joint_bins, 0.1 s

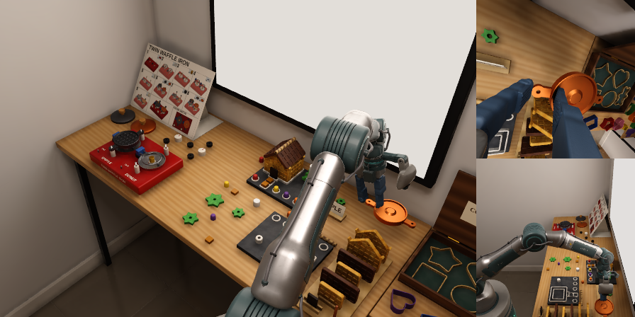R joints -18 53 71 -19 62 -159, 692 134 150, 3 -30 -95, 10 -95 30, 40. Torso joints 271. Base. Camera -306 -303 1139, 52 57 -63, 74 -68 0

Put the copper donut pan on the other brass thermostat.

129 121 133 132 136 147 62 128 128 128 128
